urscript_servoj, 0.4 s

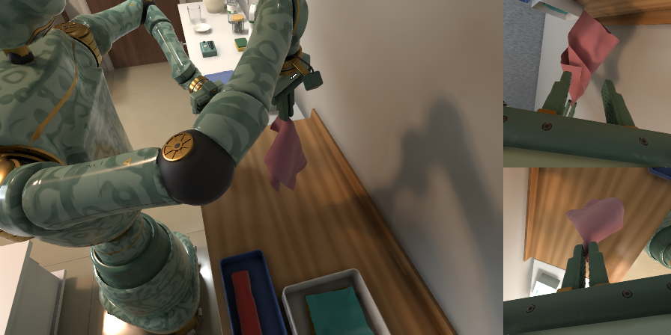R joints 114 19 -87 78 139 -118 154, 539 -78 363, 15 4 -99, -81 -57 -14, 6. L joints 94 65 -117 132 128 18 116, 434 99 228, 53 -82 -22, 84 55 -1, 41. Torso joints 356. Base. Camera 371 -551 767, 12 63 -77, 98 -20 -1
servoj([1.9976, 0.3379, -1.5249, 1.3609, 2.4221, -2.0533, 2.6963]) # right
rq_move(240) # right
servoj([1.6327, 1.1331, -2.0414, 2.3090, 2.2291, 0.3179, 2.0300]) # left
rq_move(160) # left
set_torso([0.356])
set_base([0.000, 0.000, 0.0000])

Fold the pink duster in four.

rq_move(246) # right
